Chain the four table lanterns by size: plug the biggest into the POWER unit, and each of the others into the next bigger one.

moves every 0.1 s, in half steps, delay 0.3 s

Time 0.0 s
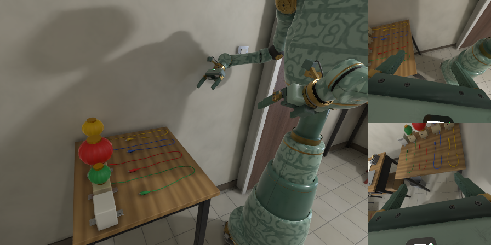C527 R531579517444560443441519578110e632529544 L576560395476564573596525509110e661528346

hold
B502499505
B507495516
B515490532
B522486546
B527483557
B530481565
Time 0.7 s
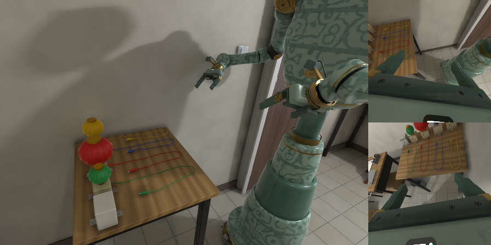C527 R527579513446560441438519576110e628529543 L576560392474564572596525513110e661528346

B531481568
B530481566
B528482560
B524485552
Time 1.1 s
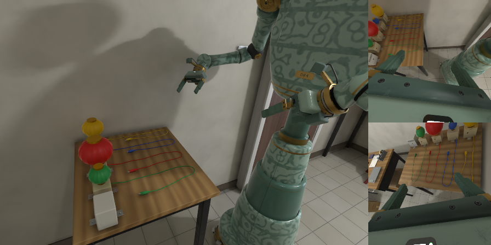C527 R502580488458560432425519564110e599529538 L572560379461564566592525530110e665528349

B518489538
B511493524
hold
hold
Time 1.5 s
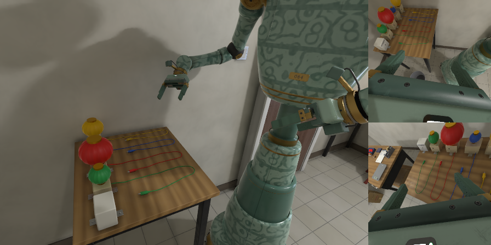C527 R485580464469560426416519551110e569529526 L571561367451564559586525544110e669528353

hold
hold
hold
hold
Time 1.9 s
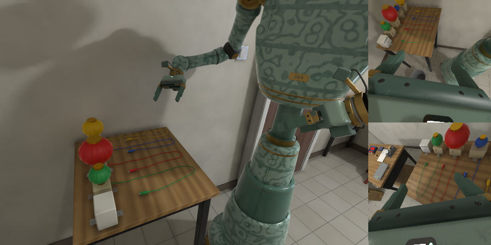C527 R482579457472560425414519547110e562529523 L572560364448564557584525548110e670528354

hold
hold
hold
hold
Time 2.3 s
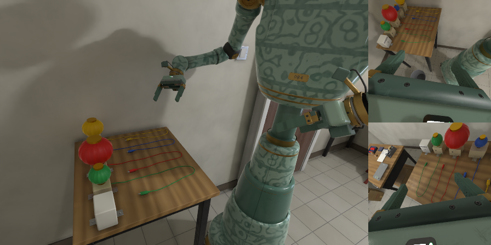C527 R481579457472560425414519547110e562529523 L572560364448564557584525548110e670528354

hold
R498496496498500502500
R491486487493502509500
R480474473487502515500e497506492
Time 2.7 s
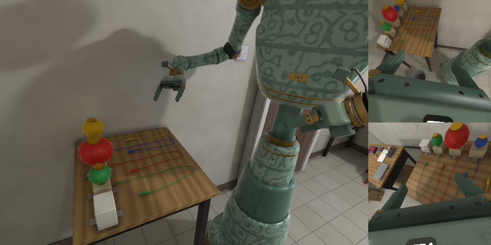C527 R481579457472560425414519547110e562529523 L572560364448564557584525548110e670528354

R470460464483504521500e493506492
R461446456478508528500e495512486
R453436453472514532500e497516480
R445426458470520534500e496518476
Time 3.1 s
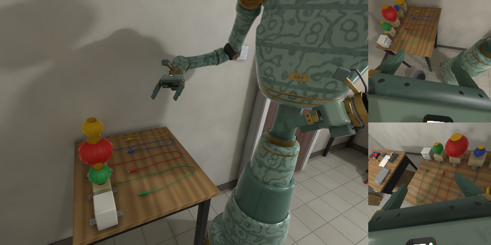C527 R478575453467552422413515547110e562530522 L572560364448564557584525548110e669528354

R439418464470526536500e496520470
R436416474470534534500e496522466
R433422488474540528500e494522464
R434434500477546520500e493524460
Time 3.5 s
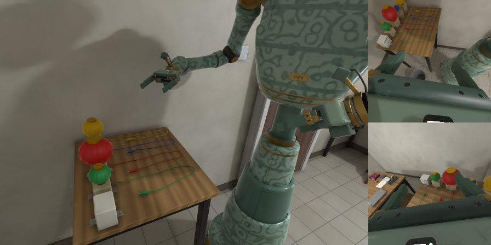C527 R467560443447525419417505556110e561533518 L572560364448564557584525548110e669528354

R439452510481550511500e493524456
R445474514486550499500
R455500511493546486500e491522452
R468520504498540476500e491520452
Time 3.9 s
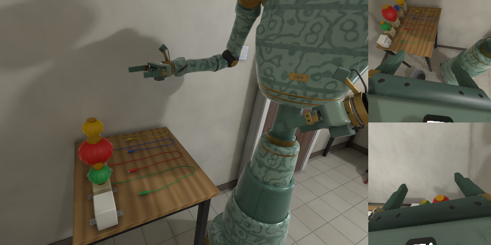C527 R452544441422499438438503578110e559537511 L572561364448564557584525548110e669528354

R484538493506532468500e489518455
R499548478516520463500e487514457
R512550467519508461500e487510461
R525550454521496461500e486508463
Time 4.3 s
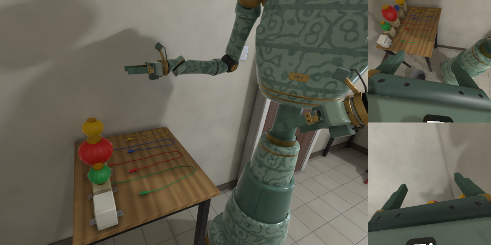C527 R443546443406508466467512594110e557542501 L572560364448564557584525548110e669528354

R535544450522488462500e486508467
R541538447522482464500e486506469
R543530449518476471500e488504473
R541520453515476477500e491502479
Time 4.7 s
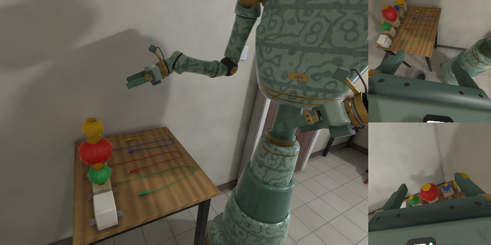C527 R447557434412539473473506596110e554545492 L572561364448564557584525548110e669528354

R536514462513478481500e491502483
R528508472509482485500e491502487
R519504481505488492500e495502492
R507502491502494496500e498500496
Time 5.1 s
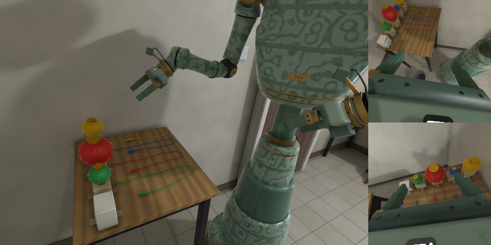C527 R456563423428560466458501591110e552546486 L572560364448564557584525548110e669528354

Re498500500
R500500502
hold
hold
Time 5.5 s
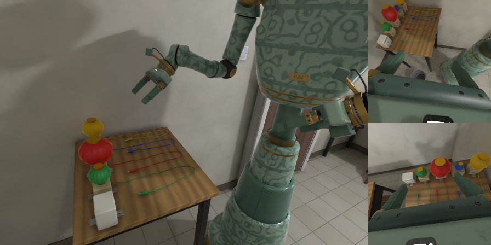C527 R459564420434565463450500587110e551546483 L572560364448564557584525548110e670528354

R500500500
R500508500e483500521 L500508500e503500492
R500518502e471504540 L500518500e505504486
R500526502e468512538 L500524502e505514486
R500532502e470520534 L500532502e505522486
R500540500e470524532 L502540500e503528488
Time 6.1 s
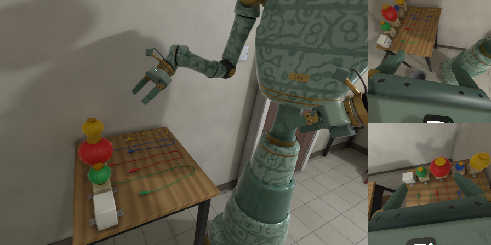C527 R459565420434565462451500587110e549546486 L572561364448564557584525548110e670528353

R502548500e472524530 L502546500e503532490
R500552502e474524528 L500552500e501534492
R500546502502500500500e477526522 L500546500e501534492
R500538500e481528515 L500538500e501534492
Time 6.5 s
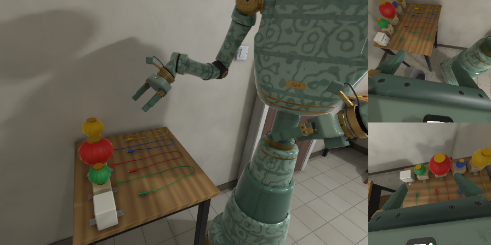C527 R459571420434565463451500587110e543550494 L572568364449564557584525548110e671532350

R502538500500500500500e483528513 L500538500e502536494
R502540500e485528515 L500540500e502536494
R500536500e485528513 L500536500e502534494
R500540500e485528511 L500540502e502536494
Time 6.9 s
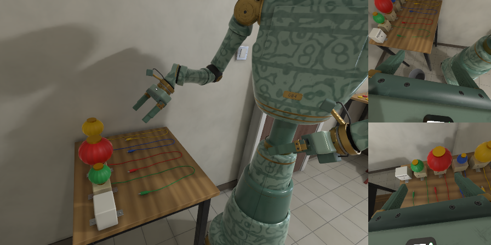C527 R459583420434565463451499587110e538556498 L572579364448564557584525548110e671540349

R500540502e485528511 L500540500e502536494
R500536502e485528511 L502536500e502536494
R500540500e485528509 L502538500e502536494
R500540500e487528509 L500540500e500536494
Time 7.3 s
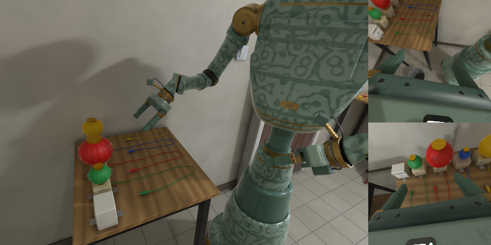C527 R459592420434565463451500587110e535562501 L572588364448564557584525548110e671548347

R500538502e487528509 L500538500e500536494
R500538502e487526509 L500538500e502536494
R500538500e486528507 L500538502e500536494
R500538500e484528507 L500538502e499536492
